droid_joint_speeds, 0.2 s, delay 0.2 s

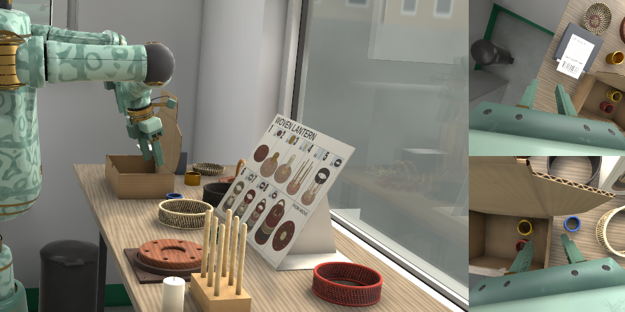R joints 100 3 -107 98 94 -81 105, 445 68 113, 32 11 -94, 33 -95 0, 55. L joints 107 86 -101 115 109 -94 70, 425 447 181, 24 5 -97, 20 -98 0, 35. Torso joints 361. Base. Camera 53 -1768 535, 31 93 -21, 95 -30 8

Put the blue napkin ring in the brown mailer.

[-0.24, 0.40, -0.03, 0.04, -0.48, 0.38, -0.70, 0.50, 0.00, 0.00, 0.00, 0.00, 0.00, 0.01, -0.01, 0.68, 0.000, 0.000, 0.000, 0.00]
